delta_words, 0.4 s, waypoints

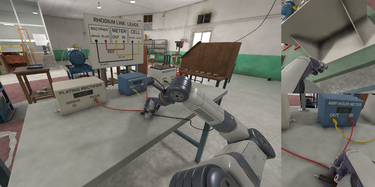R 19 301 454, -47 88 -4, -8 0 100, 11, tips 17 29 106, 18 65 108, 7 44 74, -10 40 66, -21 39 59. L -494 160 -229, 0 100 0, 82 0 -57, 96, tips 15 12 123, 21 -106 124, 4 -106 125, -13 -107 122, -28 -104 102. Head -55 23. Camera 306, 0 39 92, 100 0 0

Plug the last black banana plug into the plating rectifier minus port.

R left 2 down 11 away 2 tipaway 0 close 1t500500500i500501500m500500500r500500500l500500500 L down 1
